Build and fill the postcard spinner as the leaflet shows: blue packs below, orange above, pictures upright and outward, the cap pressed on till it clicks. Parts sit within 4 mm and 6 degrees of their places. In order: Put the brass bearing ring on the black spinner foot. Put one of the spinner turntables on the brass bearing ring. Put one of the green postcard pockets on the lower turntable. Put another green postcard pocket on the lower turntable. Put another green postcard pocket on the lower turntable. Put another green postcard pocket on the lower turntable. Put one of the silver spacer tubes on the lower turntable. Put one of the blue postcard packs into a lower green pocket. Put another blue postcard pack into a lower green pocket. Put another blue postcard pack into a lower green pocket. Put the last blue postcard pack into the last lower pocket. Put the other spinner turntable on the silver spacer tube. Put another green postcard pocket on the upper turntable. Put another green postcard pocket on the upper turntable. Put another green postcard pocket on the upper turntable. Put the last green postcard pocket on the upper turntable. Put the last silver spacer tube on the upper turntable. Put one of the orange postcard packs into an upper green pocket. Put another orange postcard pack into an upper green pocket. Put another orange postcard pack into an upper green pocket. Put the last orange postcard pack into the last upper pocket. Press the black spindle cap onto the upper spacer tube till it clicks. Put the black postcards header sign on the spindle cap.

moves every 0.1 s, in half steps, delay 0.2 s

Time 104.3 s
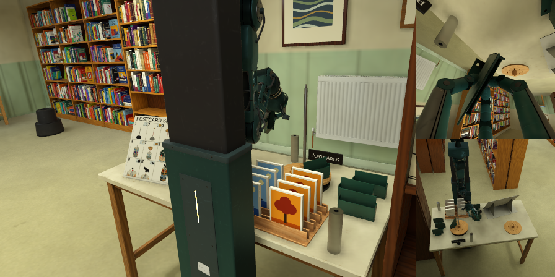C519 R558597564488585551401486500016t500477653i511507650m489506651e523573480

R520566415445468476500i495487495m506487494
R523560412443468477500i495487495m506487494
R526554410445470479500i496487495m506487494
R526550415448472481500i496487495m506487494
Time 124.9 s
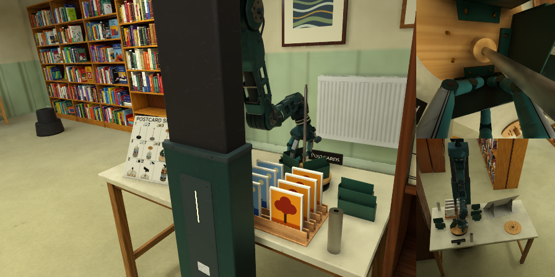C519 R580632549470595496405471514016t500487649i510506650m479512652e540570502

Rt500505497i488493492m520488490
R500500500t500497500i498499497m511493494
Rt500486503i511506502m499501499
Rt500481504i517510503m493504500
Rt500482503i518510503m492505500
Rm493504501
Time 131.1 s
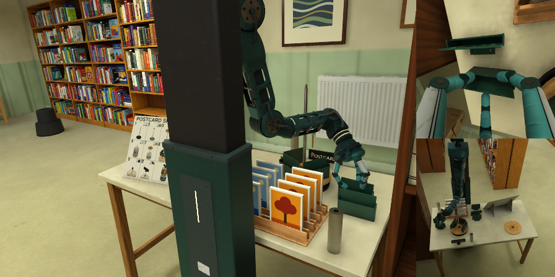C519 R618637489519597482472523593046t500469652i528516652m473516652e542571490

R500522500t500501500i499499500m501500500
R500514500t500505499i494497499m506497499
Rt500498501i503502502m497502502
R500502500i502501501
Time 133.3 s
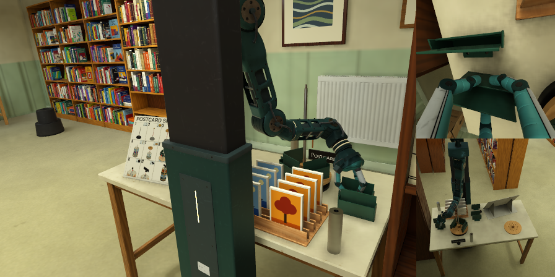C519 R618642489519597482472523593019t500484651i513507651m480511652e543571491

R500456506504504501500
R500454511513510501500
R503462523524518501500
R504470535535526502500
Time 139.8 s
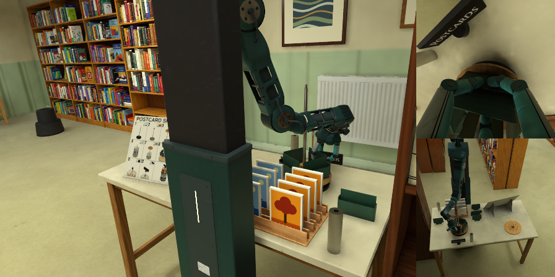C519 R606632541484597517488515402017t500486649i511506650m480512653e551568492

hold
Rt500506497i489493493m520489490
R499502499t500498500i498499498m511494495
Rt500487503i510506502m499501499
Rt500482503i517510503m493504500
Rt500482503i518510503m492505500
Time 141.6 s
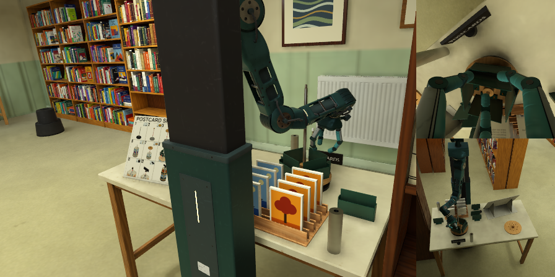C519 R607613540486597517489516402054t500464652i530518653m469518653e551569492

R568436478497480455500
R574436478493474445500
R569438482489472441500
R559442489485470442500
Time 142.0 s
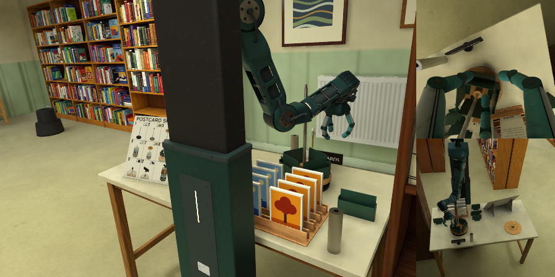C519 R621599536515598516507515401055t500464652i531518653m469518653e554568492

R548444497482466445500
R541444504480464446500
R534446511478464449500
R527448516475464449500
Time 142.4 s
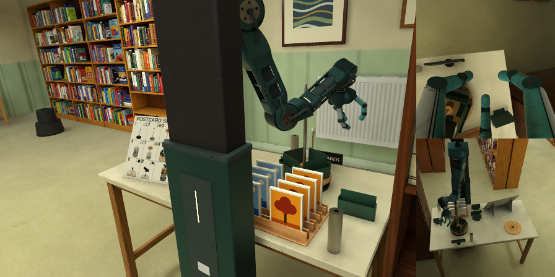C519 R633586535550586512533495406055t500464652i531518653m469518653e554567493

R520448523475464449500
R513450527475462452500
R506450534472460455500
R500450537470460453500
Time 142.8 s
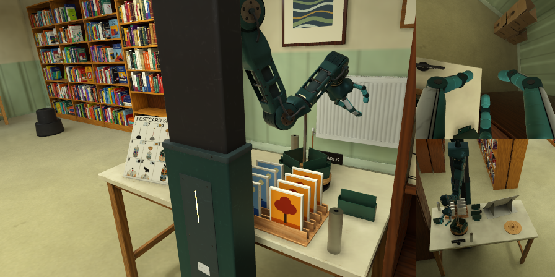C519 R638575539574565515549463421055t500464652i531518653m469518653e553567495

R496452541469460455500
R490454541469460457500
R486456545469458457500
R480460545468458459500
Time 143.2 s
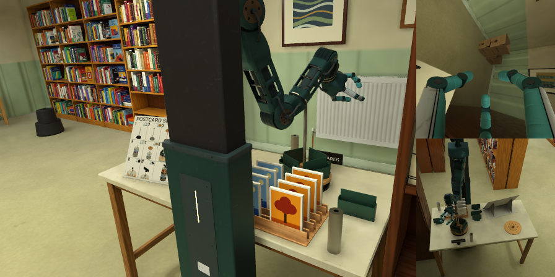C519 R637563549586541529550428452055t500464652i531518653m469518653e552568498

R474464548466458460500
R472468548466458460500
R469472548465458462500
R466478548463456463500
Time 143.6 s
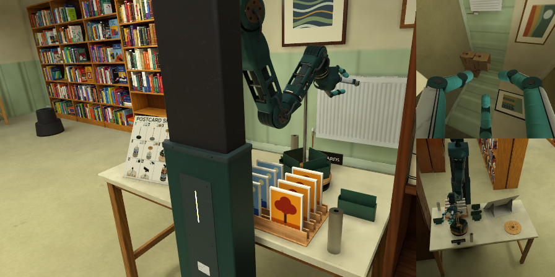C519 R632555559584525548535408486055t500464652i531518653m469518653e549568500

R465484547462456465500
R462490544461458466500
R459496544459458467500
R457502542459456470500
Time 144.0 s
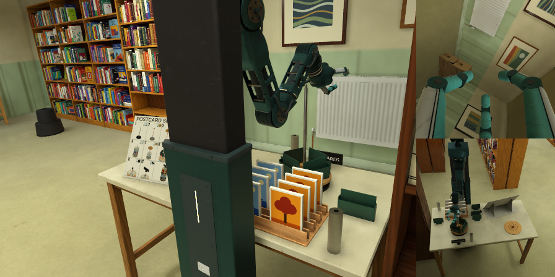C519 R625552568574521564513402517055t500464652i531518653m469518653e548567503

R459510538458456472500
R459516535456458473500
R460520534456458473500
R462524530455458474500
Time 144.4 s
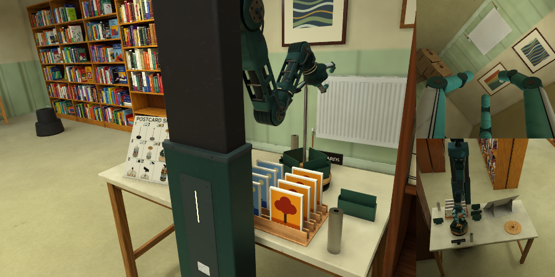C519 R615554577556530577483413546055t500464652i531518653m469518653e547567506

R463530525452458477500
R465536521451458479500
R467540518451458481500
R470544515449460483500
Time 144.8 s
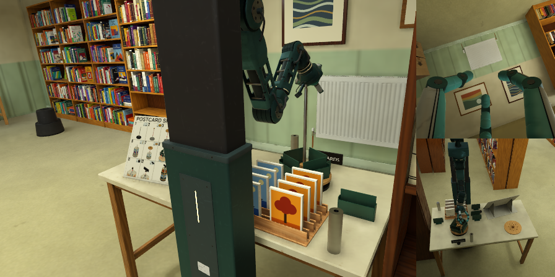C519 R607560583539549578453437562055t500464652i531518653m469518653e546566510

R473546513448460484500
R472550511446462486500
R472552511445462490500
R472556508443464491500
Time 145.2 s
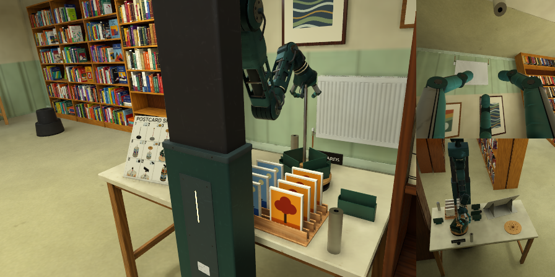C519 R601571585524573564429468563055t500464652i531518653m469518653e546564515

R470562510442466493500
R469568511443470494500
R475580514448474496500
R480592514456480496500
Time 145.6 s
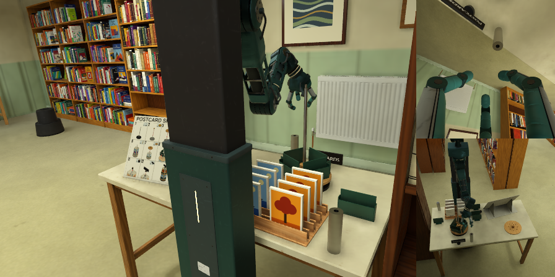C519 R594585586516593534414496550055t500464652i531518653m469518653e544561523

R487590510472488494500
R493578507486494497500
R497562503496498499500
R499546501499500499500
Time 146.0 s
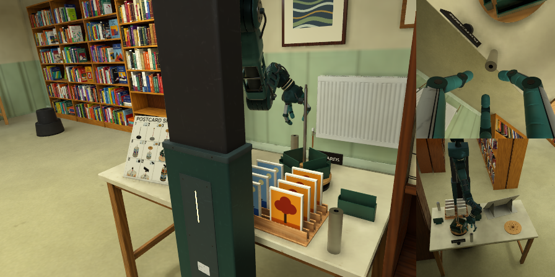C519 R591603588516598513409509540055t500464652i531518653m469518653e542559527

R500526500
R500508500
hold
hold
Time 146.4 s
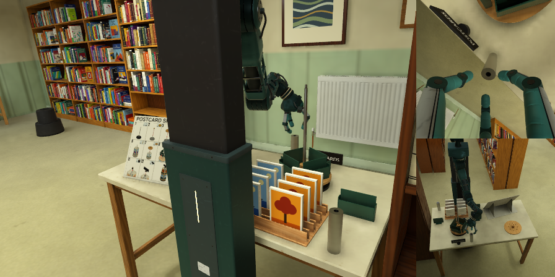C519 R591610588516598512409510540055t500464652i531518653m469518653e541559527

R500516503
R500532506
R500550503
R500558503t500503500i497498500m503499500
R500554500t500505500i495497500m504497500
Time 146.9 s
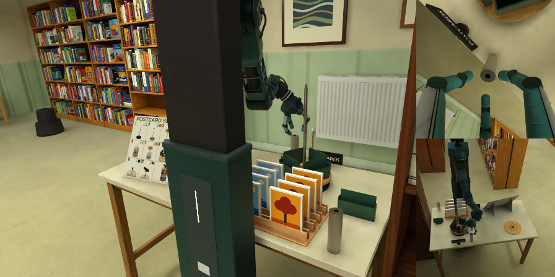C519 R591614589516598512409510540055t500464652i531518653m469518653e542559527

R500542500t500505500
R499528499t500501500i499499500m501499500
R500518500t500505499i494497498m506496498
R500508500t500502500i499499500m502499500
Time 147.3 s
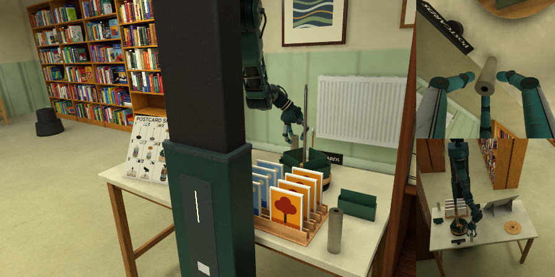C519 R591625589516598512409510540046t500469652i527515653m472516652e542558529

Rt500503499i496498499m504498499
R500500500t500506498i492495497m507496497
Rt500499501i501500501m499500501
Rt500500501i500500501m500500501
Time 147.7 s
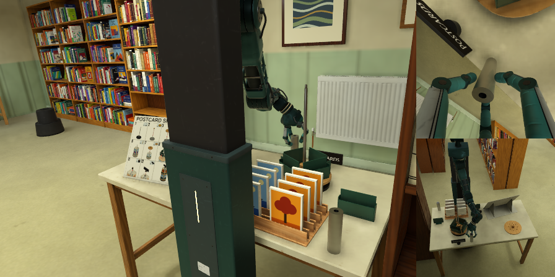C519 R591626589516598512409510540037t500473651i523513651m477513651e542558529

Rt500497501i503502501m500500502
R500502500m503498500
Ri501501500m504498500
Rm504498500
Rm504498500
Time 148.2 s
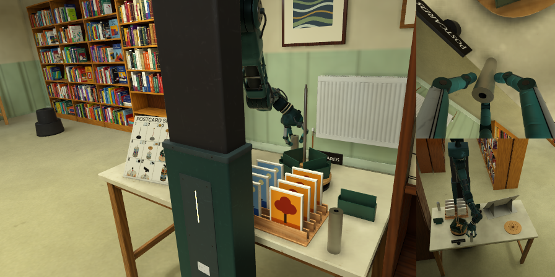C519 R591627589516598512409510540037t500471652i524514652m479512652e542558529

Rm500500501
Rt500507498i492495497m507496496
Rt500513495i484491493m515491492
Rt500517493i479488489m521488487
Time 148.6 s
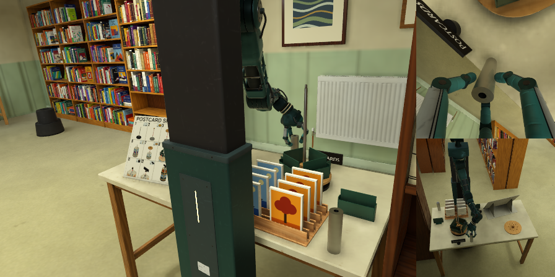C519 R591626589516598513409510540034t500472652i523513652m481511653e542558529

Rt500509496i487493494m513493493
Rt500508497
Ri487492494
R500496500t500509497i486492494m513493493
R500484500m514492493
R501466501t500510496i485491493
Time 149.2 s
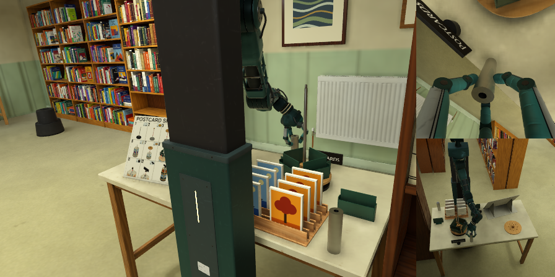C519 R591627589516598512409510540029t500475651i521512651m483510651e542558529

R500440503500498500500
R496418504501494501500t500511495i483490491m516491491
R490400510500488506500t500513495i481489490m518490490
R486388517499482507500
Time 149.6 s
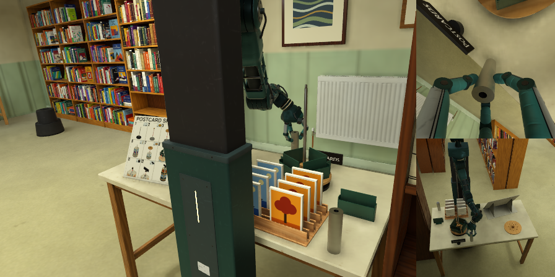C519 R591615590516598513408510538029t500476651i522512651m483510651e542559527

R482382524499476510500m518490490
R476384527497472511500i480489490m518490490
R470386530497468511500
R466388531497464511500
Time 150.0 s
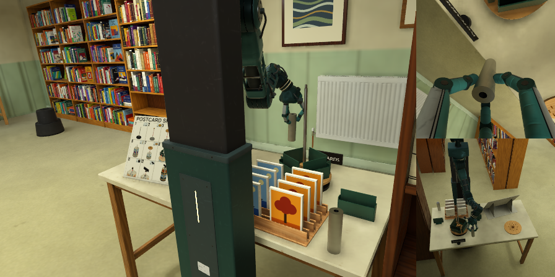C519 R587595593508599514403505526029t500476651i521512651m483510651e543556531

R463390534494460511500
R463390537494458511500
R465390538496456510500
R466390539496456507500
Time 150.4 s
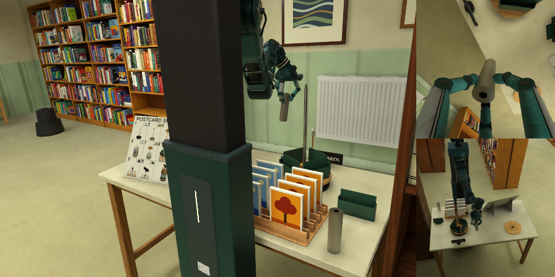C519 R579569601496599511400496495029t500476651i521512651m483510651e545546541

R466390539497452506500t500513494i480489490m518491490
R466390542499450504500
R466392542501450501500m518491490
R466392545504448499500i480489489m518491490
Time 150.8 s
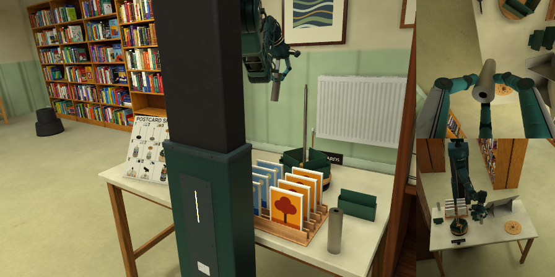C519 R572549608489599506406492466029t500476651i521512651m483510651e547532553

R465396549507444496500i480489489m518491490
R462398552511442494500i480489489m518491490
R459412555517446492500i480489489m518491490
R456430555521452493500i480489489m518492490
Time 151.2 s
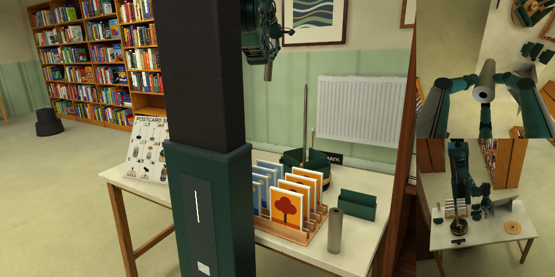C519 R564524620489599505431496428029t500476651i521512651m483510651e546515561

R460472545521466499500i480489489m518492490
R470508532517480503500i480489489m518492490
R483530517511492503500i480489489m518492490
R493530507i480490489m518492490
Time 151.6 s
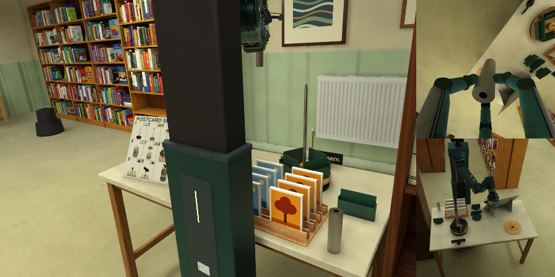C519 R557517629490598514451508413029t500476651i521512651m483510651e543511563

R499518501i480490489m518492490
Ri480490489m518492490
Ri480490489m518492490
R500498497i480490489m518492490
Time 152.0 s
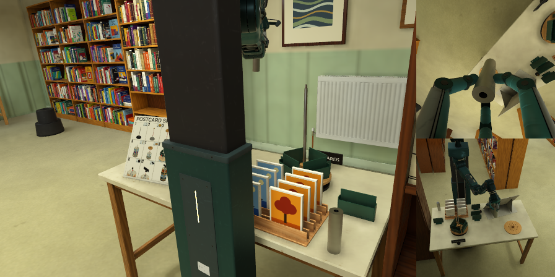C519 R555522632489598518453510413029t500476651i521512651m483510651e543515562

Ri480490489m518492490
Ri480490489m518492490 B499500495
Ri480490489m518492490 B497500487
Ri479490489m518493490 B494500476
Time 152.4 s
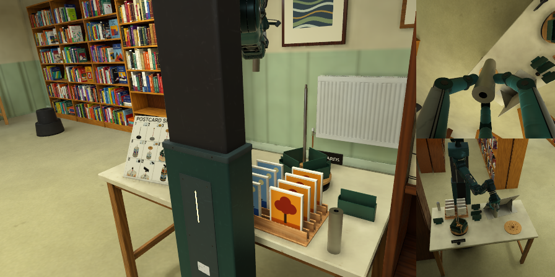C519 R555522631489598518453510413029t500476651i521512651m483510651e543515561

R501496496i479490489m518493490 B492500466
R503494494i479490489m518493491 B490500457
Ri479490489m518493491 B488501449
R503496497i479490489m518493491 B487501442
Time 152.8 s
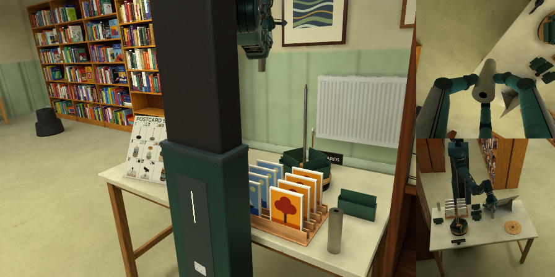C519 R566522626490598518446510417029t500476651i521512651m483510651e549515556

Ri479490489m518493491 B485501436
Ri479490489m519493491 B483501430
Ri479490489m519493491 B482501424
Ri479490489m519493491 B482501420
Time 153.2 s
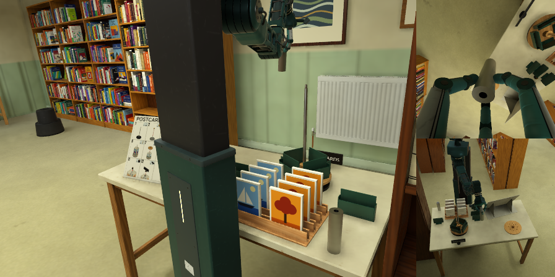C519 R589522609493598520432510427029t500476651i521512651m483510651e561515543

R500496496i479490489m519493490 B481502418
R501498498i479490489m519493490 B480502416
Ri479490489m519493490 B480502416
Ri479490489m519493490 B481502418
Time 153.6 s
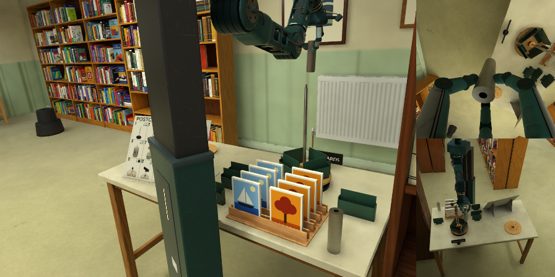C519 R617522577499598521415510448029t500476651i521512651m483510651e572515523

Ri479490489m519493490 B481502420
Ri479490489m519493490 B482502423
Ri479490489m519494490 B483501428
Rt500512495i479490489m519494490 B484501434
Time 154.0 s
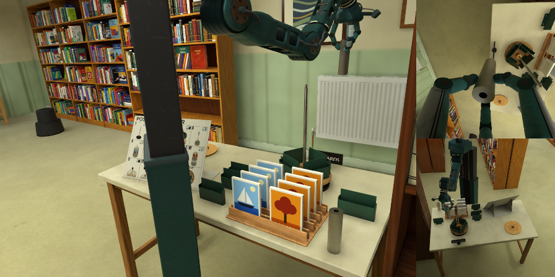C519 R634522544504598521405510469029t500476651i521512651m483510651e577515502

Ri479490489m519494490 B485501439
Ri479490489m519494491 B487501445
Ri479490489m519494491 B490501454
R498498502i479490489m519494491 B492501463
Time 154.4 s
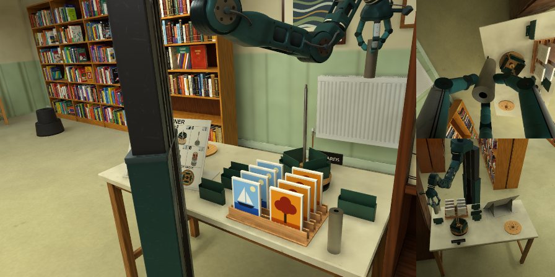C519 R641522519507598520402510485029t500476651i521512651m483510651e578515485

Ri479490489m519494491 B494501472
Ri479491489m519494491 B495501481
R499498502i479491489m519494491
Ri479491489m519494491 B497500502
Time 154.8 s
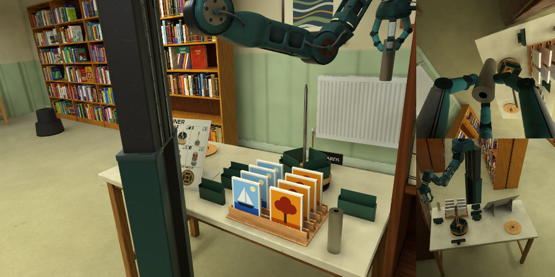C519 R643522503509598519401510495029t500476651i521512651m483510651e577515477

R499498502i478491489m519494491 B494500511
Ri478491488m519494490 B488500521
R495496503i478491488m519494490 B482500532
Ri478491489m519494491 B476499542
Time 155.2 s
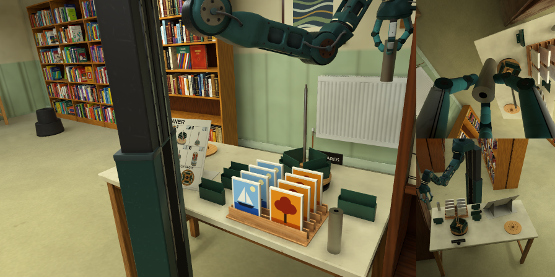C519 R641522505509598519401510494029t500476651i521512651m483510651e574515480

R491492504i478491489m519494491 B471499552
R492494503500498500500i478491489m519495491 B466498559
Ri478491489m519495491 B462498566
R498496500i478491489m519495491 B459497572
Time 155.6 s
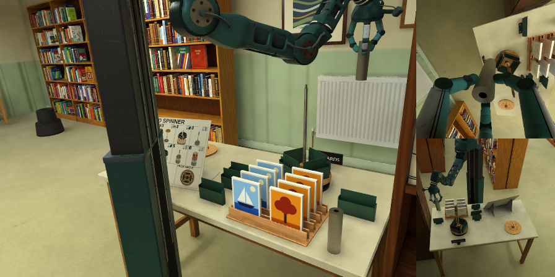C519 R623522525507598520402510482029t500476651i521512651m483510651e558515493

Ri478491488m519495490 B456497578
Ri478491488m519495490 B453496582
R494496498i478491489m519495491 B451496584
Ri478491489m519495491 B450496585
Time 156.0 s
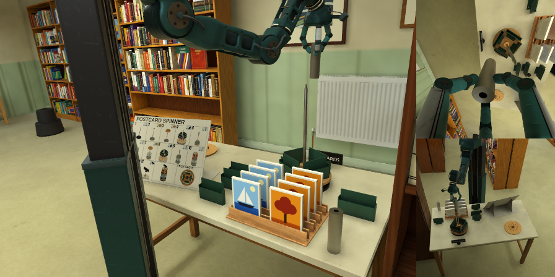C519 R588522555502598521408510462029t500476651i521512651m483510651e530515511

Ri478491489m519495491 B449496585
R501496496i478491489m519495491 B450495585
Ri478491488m519495490 B451495583
Ri478491488m519495490 B453496579
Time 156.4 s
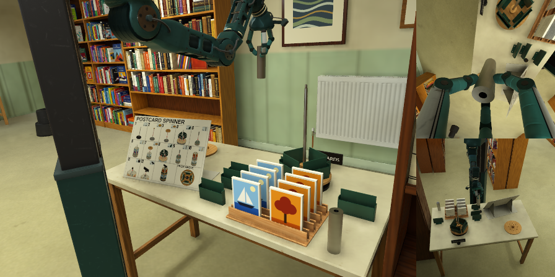C519 R539522580497598521420510440029t500476651i521512651m483510651e494515522

Ri478491488m519495491 B454496573
Ri478491488m519495491 B457496569
Ri478491488m519495491 B461497564
Ri478491488m519495491 B466497556
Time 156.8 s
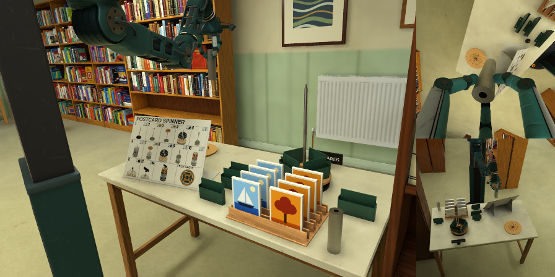C519 R488522591492598519436510424029t500476651i521512651m483510651e459515525

R507498498i478491488m519495491 B470498548
Ri478491488m519495491 B475498540
Ri478491488m519495491 B480498531
Ri478491488m519495491 B486499523
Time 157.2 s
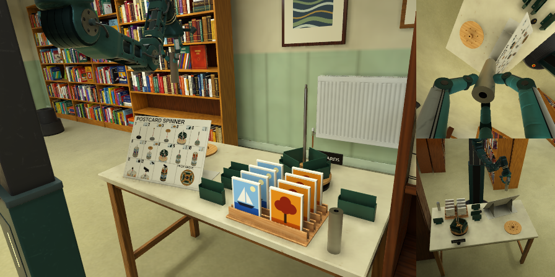C519 R450522591489598518451510414029t500476651i521512651m483510651e436515522

R506500500i477491488m519495491 B491499513
Ri477491488m519495491 B498499506
Ri477491488m519495491 B507499506
R504498501i477491488m519495491 B518499512
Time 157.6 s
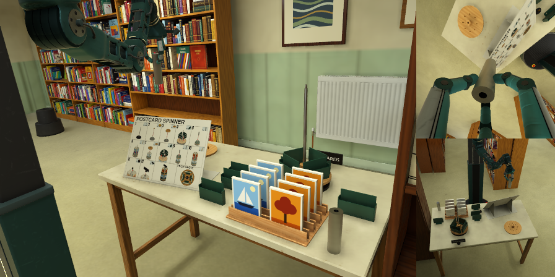C519 R440522590488598517454510412029t500476651i521512651m483510651e430515520

Ri477491488m519495491 B529500521
Ri477491488m520495491 B539500529
Ri477491488m520495491 B548501534
R500502506i477491488m520495491 B555502538
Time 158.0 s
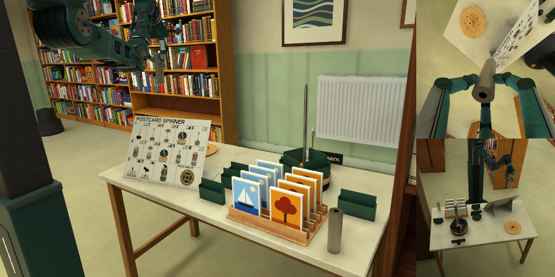C519 R442521599488598517457510410029t500476651i521512651m483510651e433515530

Ri477491487m520495490 B561502541
Ri477491487m520495490 B566503541
Ri477491487m520495490 B569503543
Ri477491488m520495490 B570504544
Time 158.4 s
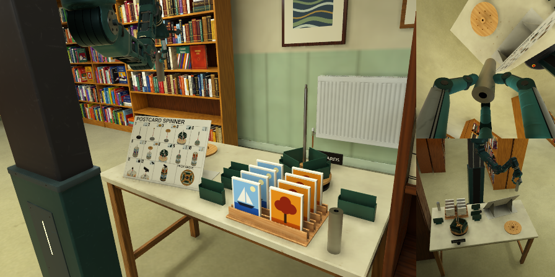C519 R439522619486598516465510407029t500476651i521512651m483510651e437515552

Ri477491488m520495490 B569504542
Rt500511495i477491488m520495490 B566503539
Ri477491487m520495490 B561503534
Ri477491487m520495490 B555503531
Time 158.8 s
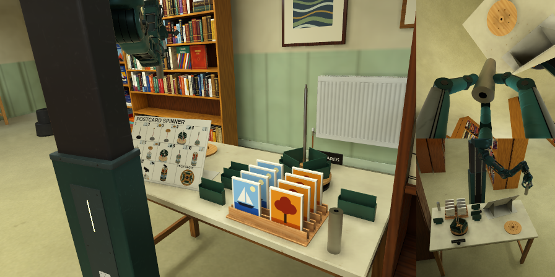C519 R433522647484598514477510403029t500476651i521512651m483510651e439515579

Ri477491487m520495490 B548502526
Ri477491488m520496491 B538502519
Ri477491488m520496491 B528502514
R501494493i477491488m520496491 B518501508
